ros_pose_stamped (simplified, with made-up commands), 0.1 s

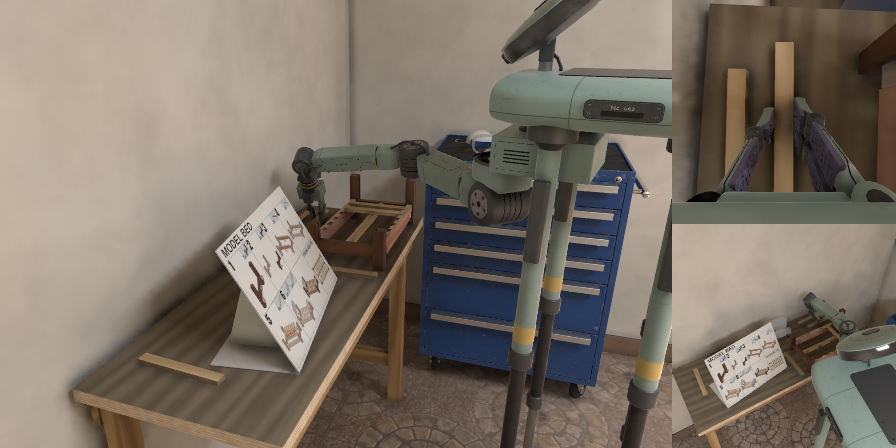R 917 -219 28, 12 -42 -90, -96 -27 0, 23. Base. Camera -106 1187 660, 52 -77 -36, -83 -55 -2
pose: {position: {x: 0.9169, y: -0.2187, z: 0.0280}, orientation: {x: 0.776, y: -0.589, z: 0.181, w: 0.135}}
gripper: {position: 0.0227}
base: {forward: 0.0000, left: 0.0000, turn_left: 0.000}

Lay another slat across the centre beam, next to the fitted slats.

pose: {position: {x: 0.9182, y: -0.2169, z: 0.0495}, orientation: {x: 0.787, y: -0.574, z: 0.182, w: 0.133}}
gripper: {position: 0.0004}
